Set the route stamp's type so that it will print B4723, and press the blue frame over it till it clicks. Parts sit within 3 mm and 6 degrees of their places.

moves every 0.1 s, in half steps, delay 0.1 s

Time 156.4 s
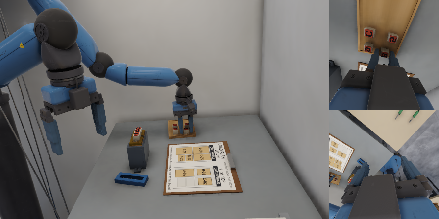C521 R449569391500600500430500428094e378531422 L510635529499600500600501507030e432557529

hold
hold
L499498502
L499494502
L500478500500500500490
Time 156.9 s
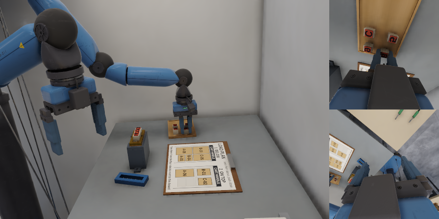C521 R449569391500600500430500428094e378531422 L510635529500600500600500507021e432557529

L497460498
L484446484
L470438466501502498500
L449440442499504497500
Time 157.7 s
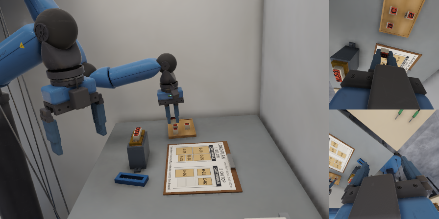C521 R449569391500600500430500428094e378531422 L495615512504600500600496504021e414565524

L423456413499506494500
L423456413499506494500
L425458414499506494500
L434464422500506493500
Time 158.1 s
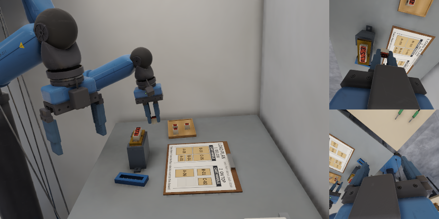C521 R449569391500600500430500428094e378531422 L476604491510599500599490499021e400569522

L445474435500506493500
L457482450499504494500
L468492465499504497500
L484504480
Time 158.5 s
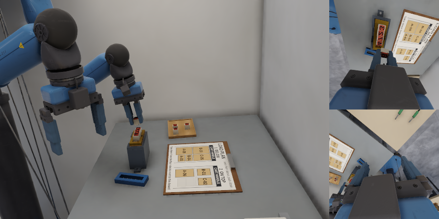C521 R449569391500600500430500428094e378531422 L465598478515599499599485495021e395570521

L496516492
L498532499
L498546499
L500548500
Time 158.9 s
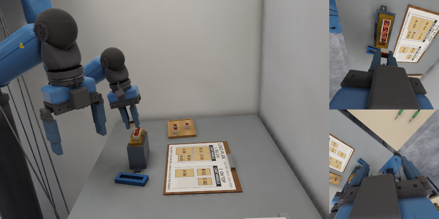C521 R449569391500600500430500428094e378531422 L464604476515599499599485494021e393570522

L499540502
L499522502
hold
L500500500
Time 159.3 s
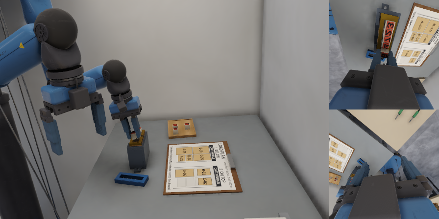C521 R449569391500600500430500428094e378531422 L464611476515599499599485494021e392570523

hold
L500500500
L501502503
L499506504
L501508503
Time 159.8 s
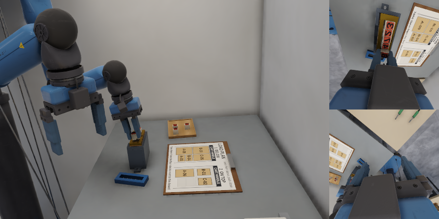C521 R449569391500600500430500428094e378531422 L464611477515599499599485494021e392570523

L499508502
L497506501
L497504501501500503500
L500504500501500513500
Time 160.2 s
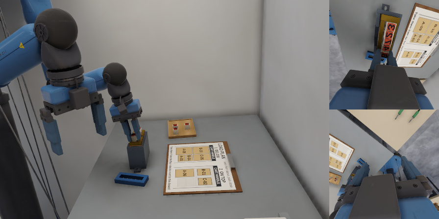C521 R449569391500600500430500428094e378531422 L464613477515599499599485494021e391570524

L502506501501500520500
L502508501501500520500
L502508501500500514500
L503504499500500507500
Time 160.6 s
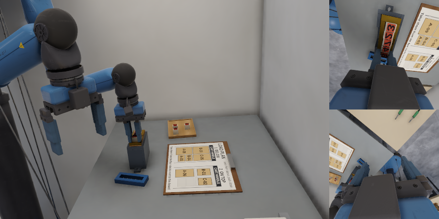C521 R449569391500600500430500428094e378531422 L464615477501600500600499494021e397569520

hold
hold
L500500500
L500500500500500500513
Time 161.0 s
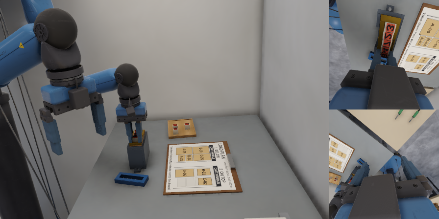C521 R449569391500600500430500428094e378531422 L464615477500600500600500494021e398569520

hold
hold
hold
hold
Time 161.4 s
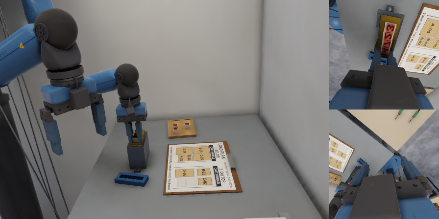C521 R449569391500600500430500428094e378531422 L464615477500600500600500494028e398569520

hold
L500496500500500500526
L500480500
L499464497500504500500
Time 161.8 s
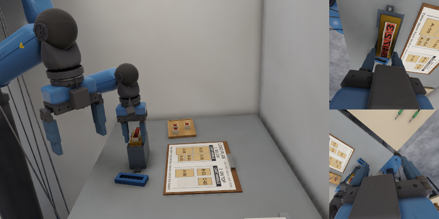C521 R449569391500600500430500428094e378531422 L464614477500600500600500494055e398569520

L495460482500520500500
L492466466500542500500
L491492453500566500500
L489520447500586500500
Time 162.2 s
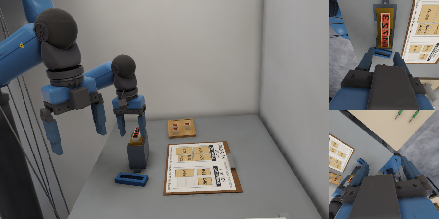C521 R449569391500600500430500428094e378531422 L463607470500600500593500464060e401568517

L490538450500594500500
L492546454500596500500
L492550458500598500500
L493552464500598500500
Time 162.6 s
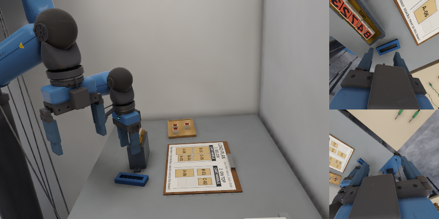C521 R449569391500600500430500428094e378531422 L461617460500600501545500411060e402567513

L494556469500596500500
L495558475497592501500
L497554483497572501500
L497548491500548500500
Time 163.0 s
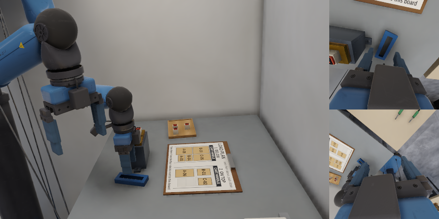C521 R449569391500600500430500428094e378531422 L460630454500600500481500402060e403567510

L498528496500524500500
hold
hold
hold
L499500502
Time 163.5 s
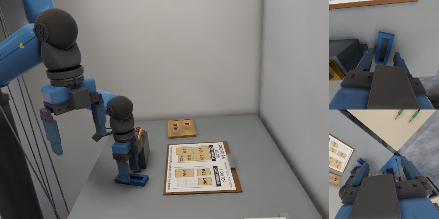C521 R449569391500600500430500428094e378531422 L460633454500600500471500404060e403566510

hold
L502504501
L505512503500502500500
L505520503
L502524501
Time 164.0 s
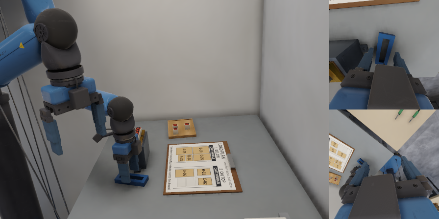C521 R449569391500600500430500428094e378531422 L460635454500600500471500404060e404566510

L500522500
L500516500
L500508500500500500471
hold
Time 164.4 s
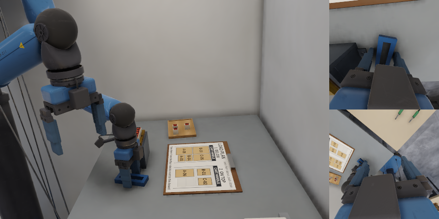C521 R449569391500600500430500428094e378531422 L460640454499600500470500405060e404566509

hold
hold
hold
hold
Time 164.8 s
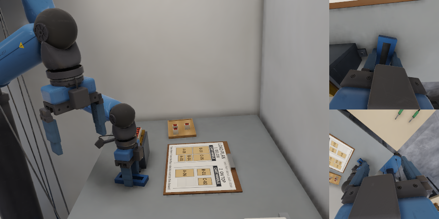C521 R449569391500600500430500428094e378531422 L461640454500600500470500405041e404566509

L500490500500500500490
L499470502500500500490
L501442503499508497500
L501412506499522497500
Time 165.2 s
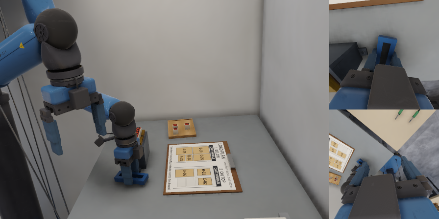C521 R449569391500600500430500428094e378531422 L461637454500600500470500405041e404566510

L501392513501540496500
L502386526503560492500
L504388544504572491500
L508398563506576492500
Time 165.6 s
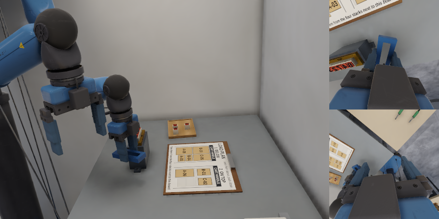C521 R449569391500600500430500428094e378531422 L461615457504600499444502417041e401567512

L510422583507578493500
L511456603508578491500
L511496603508574491500
L508532582511572491500
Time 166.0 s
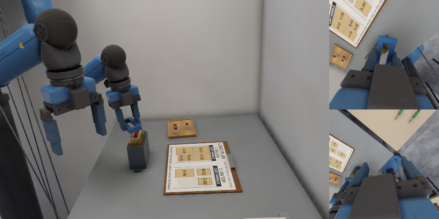C521 R449569391500600500430500428094e378531422 L463598475510599499408509462041e397569519

L506550552510558492500
L502550526506536494500
L502534508502516497500
L501516503
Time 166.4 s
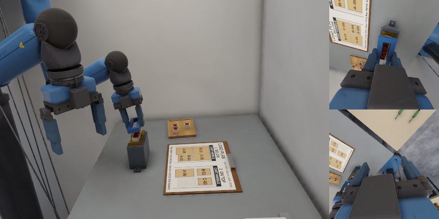C521 R449569391500600500430500428094e378531422 L464607487515599499401515503041e389570526

hold
L500498500500500500500
hold
L498502499
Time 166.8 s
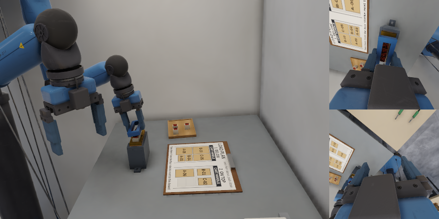C521 R449569391500600500430500428094e378531422 L465609487516599499401516506041e388571527

L498510496
L499514494
L499512497
L501510498502500501500
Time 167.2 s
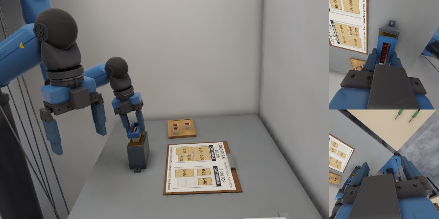C521 R449569391500600500430500428094e378531422 L464611486516599499401516506041e388571527

L503506499501500503500
L503504499502500508500
L502508501502500518500
L500510500500500522500
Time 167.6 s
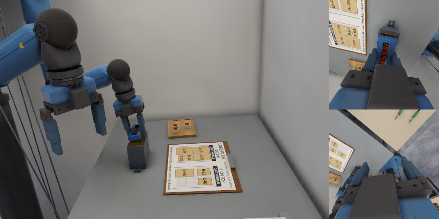C521 R449569391500600500430500428094e378531422 L465613486511599500401511506041e392570525

L498512499501500517500
L498510499
L500504500501500503500
hold
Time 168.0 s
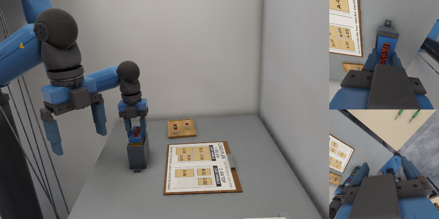C521 R449569391500600500430500428094e378531422 L465615486500600501400500506041e395570523

hold
hold
L500510500
L500518500
L499528502
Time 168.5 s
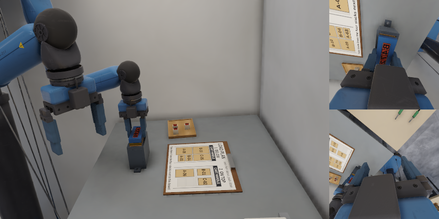C521 R449569391500600500430500428094e378531422 L465615486500600500400500506041e395570523

L499534502
L500538500
L500542500
hold
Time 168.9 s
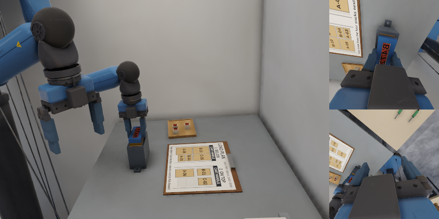C521 R448569391501600500430500428094e378531422 L465615486500600500400500506041e396569523

L500540500
L500526500
L500512500
L500498500
